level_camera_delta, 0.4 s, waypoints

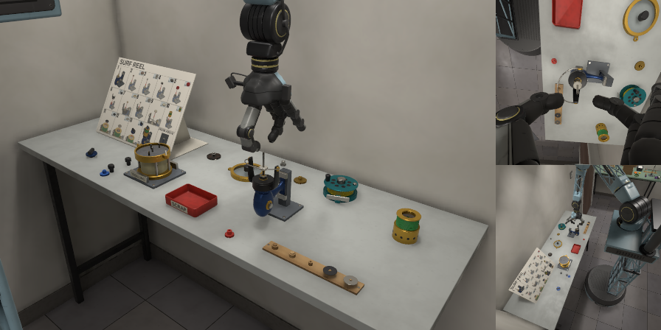R 37 402 937, 0 100 0, 58 0 81, 48, tips 0 -36 158, 30 124 157, 0 35 161, -30 125 157. Base. Camera 619, 0 44 90, 100 0 0

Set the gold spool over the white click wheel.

R500491500500500501502t500499500i500499501m500500500r500500500 B500500500
